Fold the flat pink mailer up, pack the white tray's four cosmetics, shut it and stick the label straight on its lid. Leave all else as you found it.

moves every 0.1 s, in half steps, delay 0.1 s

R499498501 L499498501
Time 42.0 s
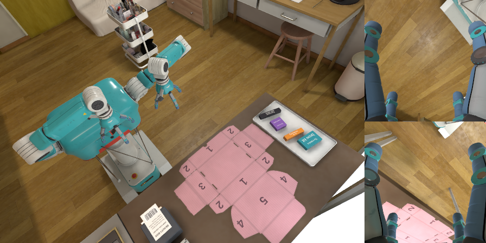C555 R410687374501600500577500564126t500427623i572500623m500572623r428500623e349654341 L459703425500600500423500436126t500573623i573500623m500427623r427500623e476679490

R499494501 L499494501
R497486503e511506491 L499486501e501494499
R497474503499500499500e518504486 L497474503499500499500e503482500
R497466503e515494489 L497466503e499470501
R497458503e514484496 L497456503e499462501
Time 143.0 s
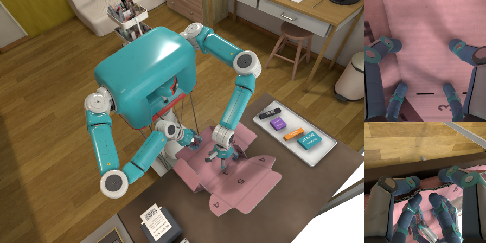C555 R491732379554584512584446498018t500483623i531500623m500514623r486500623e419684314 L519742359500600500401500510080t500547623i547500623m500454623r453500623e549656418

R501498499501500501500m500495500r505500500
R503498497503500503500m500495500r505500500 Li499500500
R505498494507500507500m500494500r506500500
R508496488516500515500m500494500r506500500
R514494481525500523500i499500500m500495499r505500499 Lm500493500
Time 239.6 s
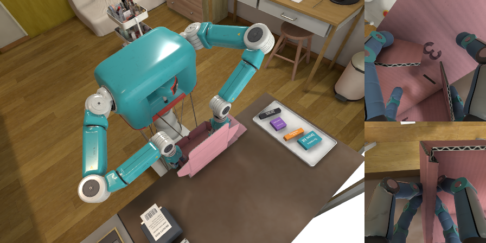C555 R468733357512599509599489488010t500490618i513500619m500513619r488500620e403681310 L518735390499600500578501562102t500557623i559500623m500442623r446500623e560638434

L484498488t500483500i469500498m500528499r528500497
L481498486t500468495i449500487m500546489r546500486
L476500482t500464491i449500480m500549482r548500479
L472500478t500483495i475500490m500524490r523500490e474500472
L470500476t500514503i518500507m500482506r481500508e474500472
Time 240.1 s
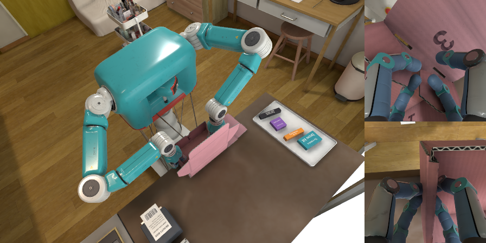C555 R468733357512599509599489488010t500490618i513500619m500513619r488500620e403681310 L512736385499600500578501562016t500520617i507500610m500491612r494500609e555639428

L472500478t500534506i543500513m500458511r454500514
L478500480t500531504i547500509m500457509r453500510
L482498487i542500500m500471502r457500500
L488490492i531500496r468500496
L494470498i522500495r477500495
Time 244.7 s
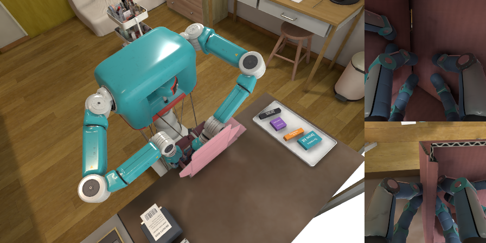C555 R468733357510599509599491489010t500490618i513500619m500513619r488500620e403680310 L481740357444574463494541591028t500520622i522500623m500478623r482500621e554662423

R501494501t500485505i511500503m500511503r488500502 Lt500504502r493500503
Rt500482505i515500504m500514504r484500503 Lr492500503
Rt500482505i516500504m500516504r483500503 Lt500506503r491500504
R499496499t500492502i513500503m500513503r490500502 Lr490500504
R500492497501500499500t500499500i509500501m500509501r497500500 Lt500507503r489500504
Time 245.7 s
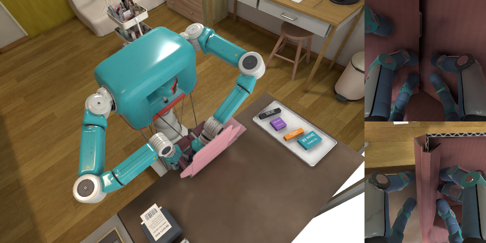C555 R469729356518597515598484489047t500473623i533500624m500533624r473500623e399678309 L481740357444574463494541591028t500519622i522500623m500478623r483500621e554662423

R502482489526500467500i493500499 Lt500511503m500499501r483500505
R501484487530500463500t500504500i494500500r505500500 Lr482500505
R499490486533500460500i494500500r503500500 Lt500511503r481500505
R501494487533500460500t500505498i493500497m500492498r508500497
R499496489528500463500t500505498i493500497m500491498r509500497 Lt500511504r480500505
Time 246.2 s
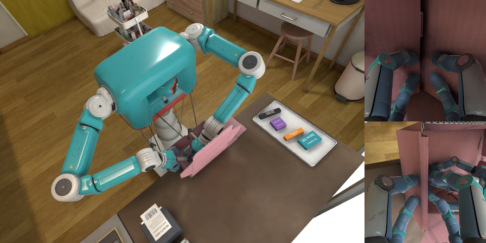C555 R470725354545581538589459482040t500479623i523500623m500532623r477500624e377680312 L481739357444574463494541591029t500521623i522500623m500479623r481500622e554661423

R499498492521502470500t500504498i495500497r508500496 Lt500511503m500498501
R500500494516500479500t500504499i495500498m500494499r509500497 Lr479500504
R500500497511500488500t500504499i495500499m500495499r509500497 Lt500511503r479500504
R500498500504500496500t500504498i494500498m500494498r508500497 Lt500511503r478500504
Rt500504499i494500498m500493498r508500497 Lm500497501
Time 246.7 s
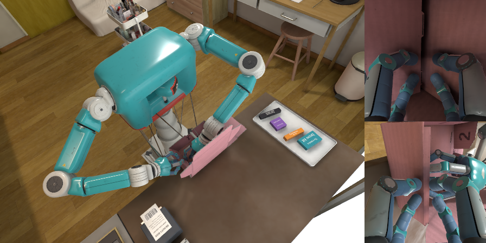C555 R470724351563559551577443471024t500485621i515500620m500522621r484500621e365684317 L481739357444574463494541591030t500522623i522500623m500479623r480500623e554661423

R500498500500500500500t500493503i507500504m500500503r493500503 L500498500500500500500t500511503r478500504
Rr490500504 Lr477500504
Rr488500505
Ri504500501r491500503 Lt500504501r484500502
Rr497500501 Lt500502500r485500502
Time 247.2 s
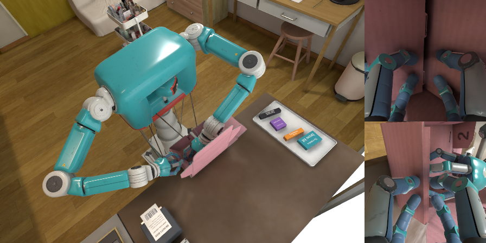C555 R470724351563559551577443471027t500480623i519500623m500520623r480500623e364685317 L481738357444574463494541591037t500528625i522500623m500478623r474500624e554661423

Rr502500499 Lt500501500r486500502
L503512503t500500501m500498500r487500502
R499498501r503500499 L504518504t500496499i498500499m500502499r498500500
L504520504t500490496i491500497m500509496r510500497
Lt500486494i485500494m500515493r517500493
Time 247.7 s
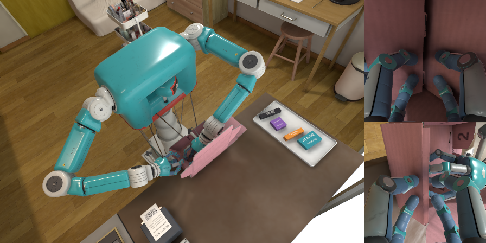C555 R470724351563559551577443471028t500479623i520500623m500521623r478500623e365685317 L481738357444574462494542590033t500525624i521500622m500478623r476500623e554661423

Lt500490496i488500495m500512495r513500495
Rr501500500 L497506503t500496499i495500498m500505498r505500498
Lt500502502i503500502m500497502r498500502
Lt500505503i507500504m500493504r494500504
Lt500506503i508500504m500492504r493500504
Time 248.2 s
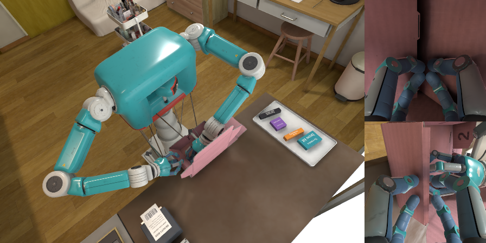C555 R470724351563559551577443471028t500479623i520500623m500521623r479500623e364684317 L482741357444574463494541591010t500513620i510500619m500489618r489500618e554662423

R499498501 Lm500493503r493500503
Lt500506502i505500501r493500502
Li505500501m500495501r493500502
Lt500506502
Lm500496502r493500503
Rr501500499
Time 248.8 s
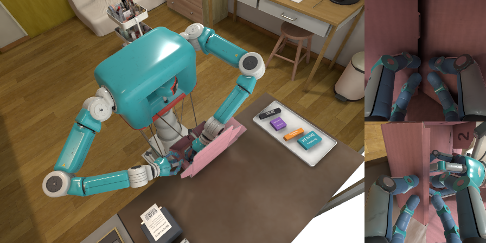C555 R470724351563559551577443471028t500479623i520500623m500521623r479500623e364684317 L481740357444574463494541591019t500516620i518500621m500483621r486500620e554662423

L499500501m500497502
R500498503501500499500 L497498500500500500500r493500503
R501498501503500497500 L497496497499500501500i502500501
R501498501504500496500r500500501 L493494496t500504502
L490494494499500501500
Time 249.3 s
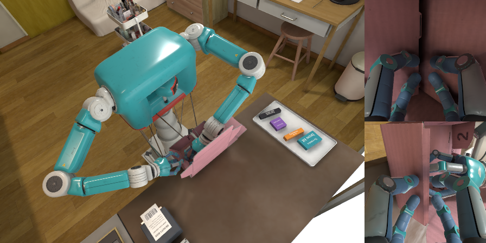C555 R470724351563558551576442470028t500479623i520500623m500521623r480500622e364685318 L481740357444574463494542591022t500518621i519500622m500482622r484500621e554662423

R500500503503500497500r500500501 L487494491m500497501
R500500503503500497500 L484496491
R502500504503498497500 L482496490
Rr499500501 L481496488
L478496486t500501501i506500503m500493503r496500501
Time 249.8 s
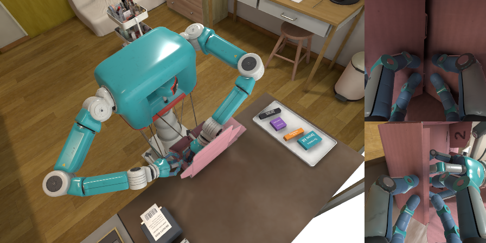C555 R470724351565555552575441469028t500479623i520500623m500521623r480500623e363686318 L479739355444574462494542591024t500521623i517500621m500484621r481500622e553662422

L477498487i508500504m500491504
Rr499500502 L477498487i510500504m500489504r496500501
L477498487t500501500i511500505m500487505r496500501
L478498489i513500505m500485506r495500502
Rt500501500 Lt500502500i515500506m500483506
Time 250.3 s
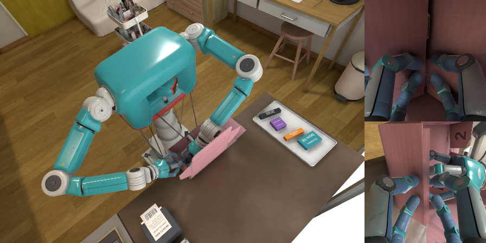C555 R469724350565556552575441469028t500479623i520500623m500521623r480500622e362685319 L477739354444574462494542591022t500521623i515500620m500486620r480500622e551662420

Rr499500503 Li516500506m500482506
Li518500506m500480507r494500502
Li519500507m500478508
Lt500502501i521500507m500477508r493500503
L484496494497502500500i523500507m500475508
Rr499500503 L487494497499502499500i524500507m500473507
R511498515503498497500 L492492501503502497500i525500507m500471507r492500503
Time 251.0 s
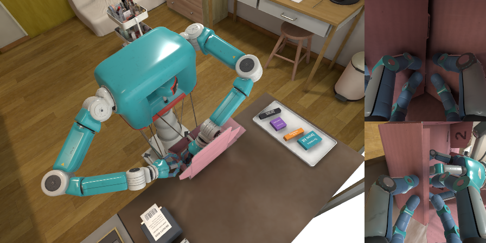C555 R469724350565556551575442469028t500479623i520500623m500521623r480500622e362685319 L477739354444574462494542591023t500522623i516500621m500485621r479500623e551662420

Rt500501499 L495488503i526500506m500470506r493500502e493482493
R509500514r498500503 L492486501501500499500t500499499i525500505m500471505e491482492
L488486495501500499500i523500504m500473504e488492489
L484490491t500499500r503500499
Rt500499501 L482492487i519500503r505500498
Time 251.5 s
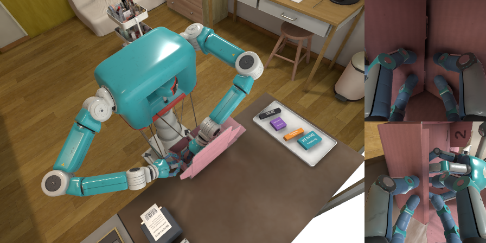C555 R469724350565556551575441469027t500480623i520500623m500521623r479500623e362685318 L478737355447577465495539592033t500522623i525500624m500476624r472500625e551658420

L478494486497502500500i517500503m500478503
L476496484m500478504
L476496484i516500503
Rr499500502 L478496486i515500503m500479504
hold
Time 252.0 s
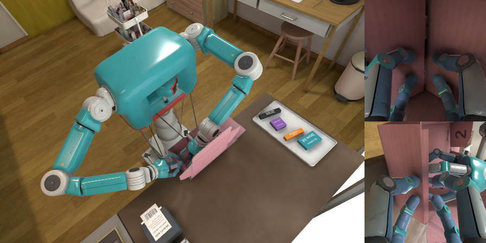C555 R469724349565556551575441469027t500480623i520500623m500521623r479500623e362685319 L478737354447577465496539592033t500522623i525500624m500476623r477500623e550658419

Li514500503
Li513500503m500480504
Rt500498501
Li512500503
L480496490m500481504
L484496491i511500503
L488494495499500501500i510500503
L493494499m500482504
R509504516t500498501 L496494502i509500503
L496494502i508500503m500483504
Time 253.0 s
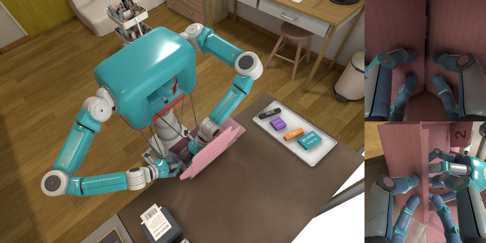C555 R469724350565556551575441469028t500479623i520500623m500521623r479500623e362685318 L478737355447577465496539592033t500522623i525500624m500476624r477500623e550658420

R506508511t500501500 L496494502i507500502
R505510510t500501499r500500501 L496496499m500485503
R505510510 L494496498i505500501
R503508508 Li504500501m500487503
R503508508 Li503500500m500488502
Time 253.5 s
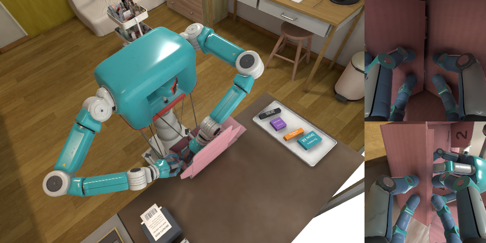C555 R470725350566555552574441469028t500479623i521500623m500521623r480500623e363687319 L479737356447577465496539592035t500522623i527500625m500474625r477500623e551657420

Li502500500
Li501500500m500489502
Rm500498499r498500501 Li500500499m500490502
Li499500499
Ri498500500 Li498500499m500491502
Rr498500502 L494496498i497500499m500491502
R502506507 L496496499i496500499m500492502
Rm500497499r497500502 L499496501m500492502
L502496504m500493502
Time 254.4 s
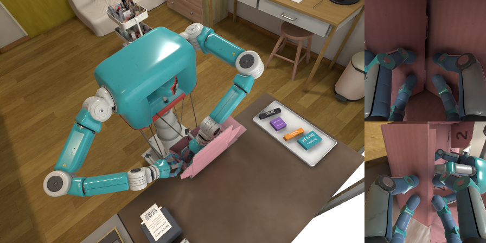C555 R470726350566555552574440469029t500479623i521500624m500522623r480500623e363687319 L479737356447577464495539592034t500522623i524500623m500475624r477500623e551657420

Ri497500499 L505496507
L507496507m500495501
R500508506 L507498507m500497501
R499510504m500496499 L506498505m500499500
R497512503 L504498504m500501500
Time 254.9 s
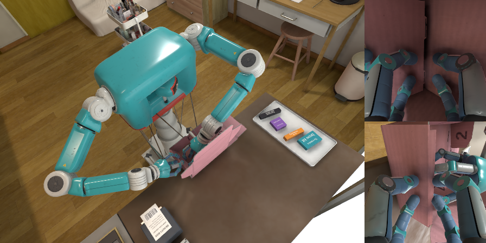C555 R470726351566554552574440469029t500479623i521500624m500522623r479500623e363688319 L481737358447577464496540592038t500522623i522500623m500471625r477500623e553657422

R497514500i496500499m500495499 Lm500502499
R496518502 Lm500504499
R496518502m500494498 Lm500504499
R496520502i494500498m500493498 Lm500504499
R496520502m500492498r498500501 L500498500m500503499
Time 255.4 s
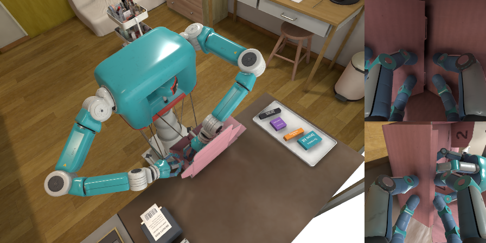C555 R470727351566554552573440469031t500479623i523500624m500524624r479500623e363688319 L481737358447577464496540592034t500522623i522500623m500475624r477500623e553657422

R496520502i493500498m500491498
Ri492500497m500490497
Ri491500497 Lm500501500
Rm500489496
Ri490500497m500488496
hold
Ri489500497m500487496
hold
Ri488500496m500486495
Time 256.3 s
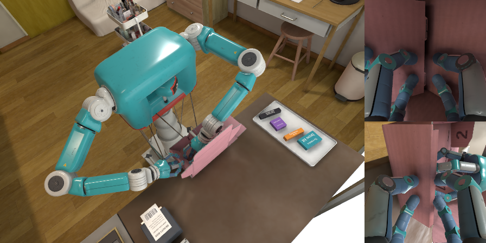C555 R470727351566553552573439469031t500479623i523500624m500523624r479500623e363689319 L481737358447577464496540592031t500522623i522500623m500477623r477500623e553657422

hold
Ri488500496m500485495r499500501 L501498499
Ri487500496m500485494
hold
Ri487500495m500484494
Ri486500495
Rm500483493 L503494503
L507490507
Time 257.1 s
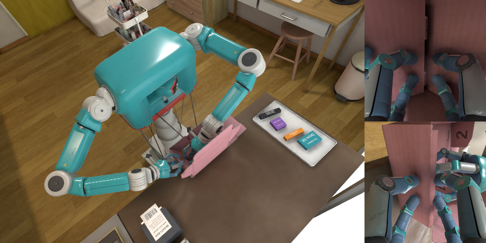C555 R470727351566553552573440469030t500479623i523500624m500523624r479500623e363688319 L481737358447577464496540592031t500522623i522500623m500477623r477500623e554657423

Ri485500494m500482493 L515482513
L521474519t500501500i501500500m500499500r499500500
Rm500482492 L525470523501504493500t500510500i510500500m500490500r491500500
Ri485500494m500481492r500500501e501506501 L528470525503508484500t500518500i518500500m500482500r482500500e508456515
Ri484500494 L527472527506512476500t500524500i525500500m500475500r476500500e496444507
